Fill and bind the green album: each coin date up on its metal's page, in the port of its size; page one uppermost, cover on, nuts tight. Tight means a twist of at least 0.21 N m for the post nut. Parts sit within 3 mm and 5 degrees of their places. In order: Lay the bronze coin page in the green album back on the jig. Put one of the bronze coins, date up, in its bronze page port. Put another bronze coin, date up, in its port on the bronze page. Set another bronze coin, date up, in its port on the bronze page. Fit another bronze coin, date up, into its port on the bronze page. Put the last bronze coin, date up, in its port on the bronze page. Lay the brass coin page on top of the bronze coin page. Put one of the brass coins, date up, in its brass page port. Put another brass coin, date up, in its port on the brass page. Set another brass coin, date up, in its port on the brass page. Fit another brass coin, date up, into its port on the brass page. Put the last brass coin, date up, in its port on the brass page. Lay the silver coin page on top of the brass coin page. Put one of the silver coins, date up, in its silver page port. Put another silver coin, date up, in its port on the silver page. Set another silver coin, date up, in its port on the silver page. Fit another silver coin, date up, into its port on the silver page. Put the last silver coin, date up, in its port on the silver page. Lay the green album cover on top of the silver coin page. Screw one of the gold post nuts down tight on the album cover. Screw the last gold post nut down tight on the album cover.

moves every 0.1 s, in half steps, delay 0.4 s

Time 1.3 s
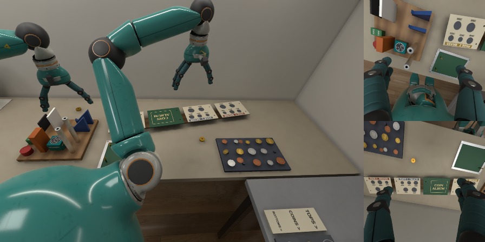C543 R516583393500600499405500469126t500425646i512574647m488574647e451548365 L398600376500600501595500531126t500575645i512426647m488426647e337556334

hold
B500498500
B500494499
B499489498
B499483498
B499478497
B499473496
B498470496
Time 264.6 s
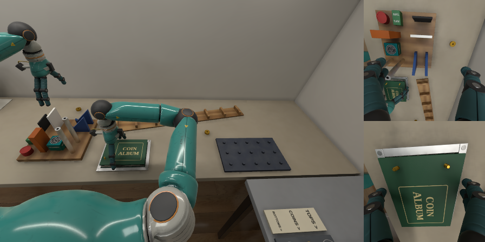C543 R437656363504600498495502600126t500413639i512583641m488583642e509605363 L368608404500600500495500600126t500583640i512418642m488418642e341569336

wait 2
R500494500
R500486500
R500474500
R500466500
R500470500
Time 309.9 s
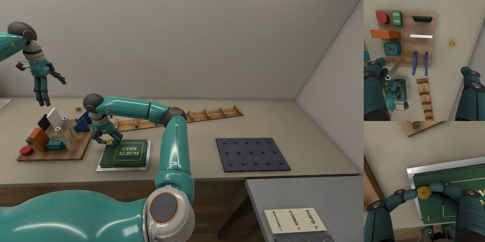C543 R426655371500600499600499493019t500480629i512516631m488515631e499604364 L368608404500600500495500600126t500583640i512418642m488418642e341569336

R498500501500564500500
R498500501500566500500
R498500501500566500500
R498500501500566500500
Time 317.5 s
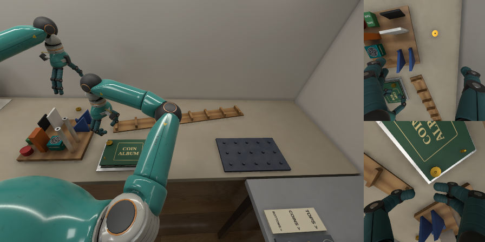C543 R424640381500600499446500416033t500474629i512524631m488525631e493594358 L375608424500600500515500599126t500583640i512418642m488418642e335569364

Lt500497502i500504502m500503502
Lt500494504i500506504m500506504
Lt500493504i500507504m500507504
hold
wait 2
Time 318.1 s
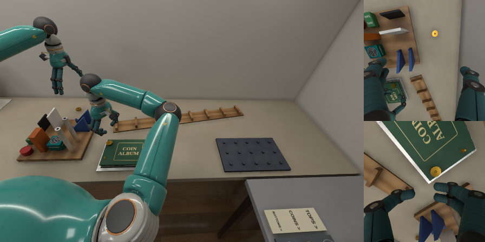C543 R424640381501600499446500416033t500474629i512524631m488525631e493594358 L374608424500600500515500599126t500581642i512420643m488420643e335569364

hold
L494498505t500497500i500505500m500504500
L483496514500498500500t500488500i500513500m500512500
L468498530500492500500t500488500i500513500m500512500
L455506542500482500500t500490500i500512500m500511500
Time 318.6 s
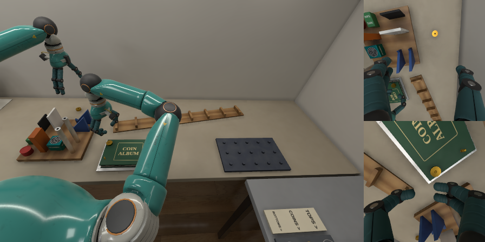C543 R424640381501600499446500416033t500474629i512524631m488525631e493594358 L374608424500600500515500599126t500575645i512425646m488426646e335569364

L452534545500472500500t500493500i500512500m500511500
L459562538500466500500t500494500i500512500m500511500
L471582528501462502500t500494500i500512500m500511500
L482588516501460502500t500494500i500512495m500511498
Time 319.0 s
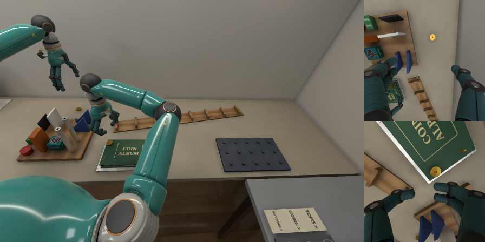C543 R424640381501600499446500416033t500474629i512524631m488525631e493594358 L370607429500600500511500599109t500564646i512439647m488438647e336570365

L489590509501462502500t500493500i500512491m500512494
L492590507500462500500t500492500i500514485m500512488
L495590504500462500500t500491498i500512488m500513486
L497588503500464500500t500490494i500511493m500511490
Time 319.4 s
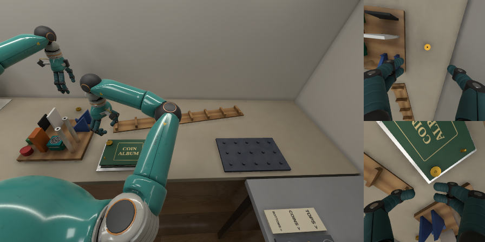C543 R424640381501600499446500416033t500474629i512524631m488525631e493594358 L362621436500600500485500599088t500556646i512453646m488451647e336576367

L498578501500472500500t500490491i500503498m500509495
L500566500500478500500t500490488i500504500m500502499e494518500
L500546500502486499500t500489489i500502500m500503500
L500528500502494499500t500491493m500502500
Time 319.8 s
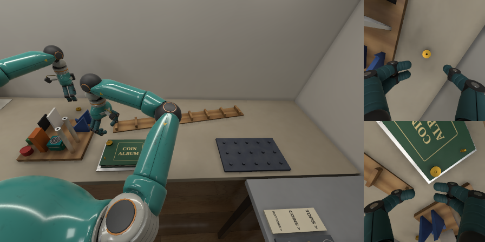C543 R424640381500600499446500416033t500474629i512524631m488525631e493594358 L361640437500600500458500591060t500546645i512470631m488468633e332583368

L500514500500498500500t500493497
Lt500502504i500503499m500503499
Lt500506503i500501500m500501500
Lt500497499
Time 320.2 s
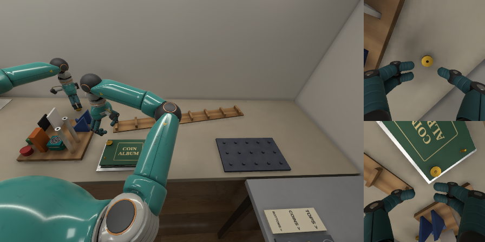C543 R424640381500600499446500416033t500474629i512524631m488525631e493594358 L360653437500600500446500584041t500532631i512474631m488473631e331588369

Li500499500
Li500499500
Lt500498499
hold
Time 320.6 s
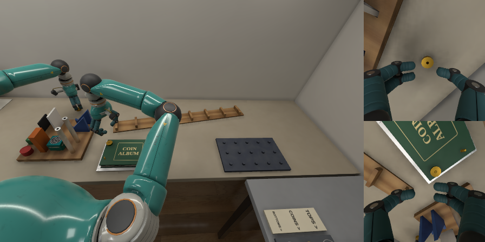C543 R424640381500600499446500416033t500474629i512524631m488525631e493594358 L360654437500600500445500584040t500532633i512476630m488476631e331589369

L499500498
L494508502
L490516504
L490524504
L493526504
